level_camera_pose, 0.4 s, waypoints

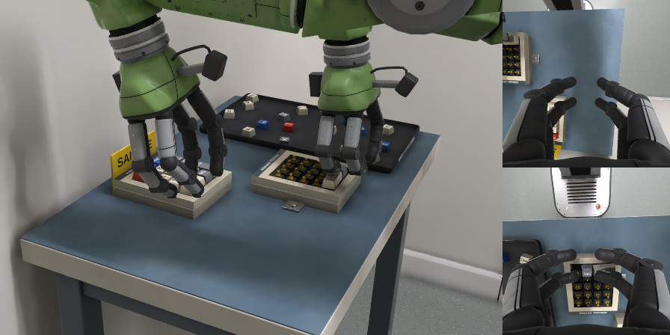R 150 410 833, 13 99 -7, -45 0 -90, 23, tips 18 -20 130, 18 19 130, -18 20 131, -18 -20 131. L -59 351 685, 32 95 -4, -42 11 -90, 30, tips 18 23 146, 18 -23 147, -18 -23 147, -18 23 147. Base. Camera 452, 1 44 90, 100 -2 0
R538602458513599493455500410023t500500500i500500500m500500500r500500500 L485588421532595496458511410030t500500500i500500500m500500500r500500500 B500500500

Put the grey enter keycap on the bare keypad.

R538598492509599488420500441024i500501500m500501500 L485588421532595496458511410029
